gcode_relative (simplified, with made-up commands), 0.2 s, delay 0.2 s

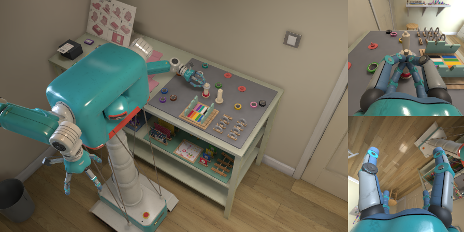R 317 -385 509, 0 0 -100, 0 100 0, 126, tips 0 -73 123, 72 0 123, 0 72 123, -72 0 123. L 191 584 108, 97 3 -25, 20 -70 68, 5, tips 0 9 123, 9 0 123, 0 -9 123, -8 0 123. Base. Camera 913 -646 1443, -40 52 -75, 81 58 -3

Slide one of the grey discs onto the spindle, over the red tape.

T2 G91 G1 X-1.0 Y-0.4 Z-17.0 A0.0 B0.0 C0.0 S9.6
